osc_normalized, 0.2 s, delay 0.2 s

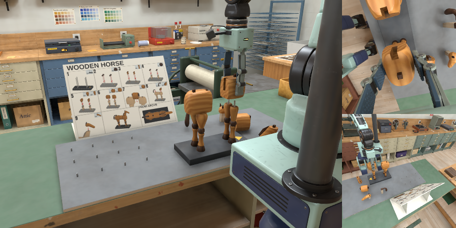R 387 -43 226, -1 0 -100, 100 1 -1, 57. Base. Camera -340 495 479, 85 -37 -37, -41 -91 -2

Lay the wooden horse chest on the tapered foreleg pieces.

[0.002, -0.002, 0.002, 0.000, 0.000, 0.000, 0.32, 0.000, 0.000, 0.000]
